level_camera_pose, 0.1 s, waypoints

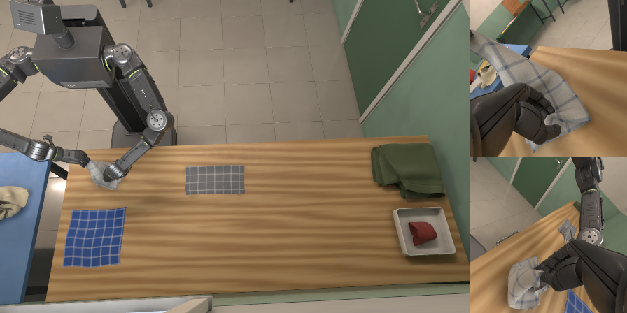R -691 1271 506, 0 100 0, 99 0 13, 0, tips 13 39 103, 17 47 105, 3 47 104, -11 42 102, -23 45 92. L -589 1423 481, 10 100 -3, 96 -10 -24, 19, tips 13 -23 104, 18 -55 105, 3 -56 105, -10 -56 102, -23 -58 92. Base. Camera 2217, 0 92 38, 100 0 0
R327818376500600500599500513000t500500500i500500500m500500500r500500500l500500500 L353856370510600497596490476019t500500500i500500500m500500500r500500500l500500500 B500500500

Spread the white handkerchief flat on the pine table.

Rt502511495i500491496m500497499 L355856370509600498596491475043t500509501i500483501m500486500r500492500l500491500
